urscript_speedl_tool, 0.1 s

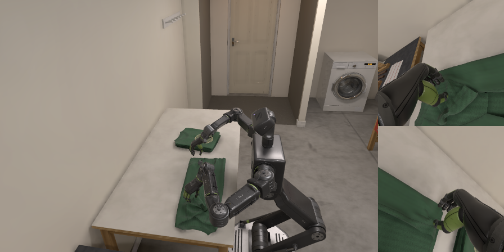R -8 1116 1564, 5 100 -1, -98 5 20, 35, tips 14 22 125, 21 72 125, 4 72 125, -13 72 121, -28 74 109. L -46 1116 1127, 5 100 1, 97 -5 22, 28, tips 15 -26 124, 21 -69 125, 4 -69 125, -12 -70 121, -28 -72 109. Base. Camera 1201, -3 49 87, 100 6 0

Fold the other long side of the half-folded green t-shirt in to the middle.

speedl(in_tool([0.000, 0.000, 0.000, 0.00, 0.00, 0.00]), a=5) # right
rq_move(163) # right
set_thumb([0.000, 0.000, 0.000]) # right
set_index([0.000, 0.000, 0.000]) # right
set_middle([0.000, 0.000, 0.000]) # right
set_ring([0.000, 0.000, 0.000]) # right
set_little([0.000, 0.000, 0.000]) # right
speedl(in_tool([0.030, -0.033, 0.050, -0.01, 0.02, -0.37]), a=5) # left
rq_move(198) # left
set_thumb([0.000, 0.000, 0.000]) # left
set_index([0.000, 0.015, -0.001]) # left
set_middle([0.000, 0.015, -0.001]) # left
set_ring([0.000, 0.018, 0.000]) # left
set_little([-0.001, 0.017, 0.000]) # left
set_base([0.000, 0.000, 0.00])
